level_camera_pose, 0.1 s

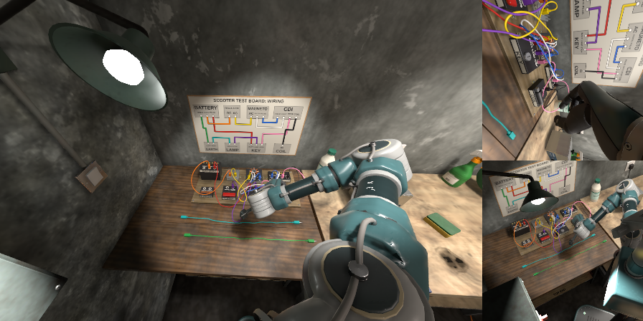R 174 568 415, 71 69 15, -15 -6 99, 7, tips 15 31 124, 15 63 126, 6 43 74, -10 40 66, -21 40 59. Base. Camera 718, 0 66 75, 100 0 0
R543642354571569515485494599007t500500500i500500500m500500500r500500500l500500500 B500500500

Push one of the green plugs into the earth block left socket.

R551648345572569509491496600007t500499500l499500500
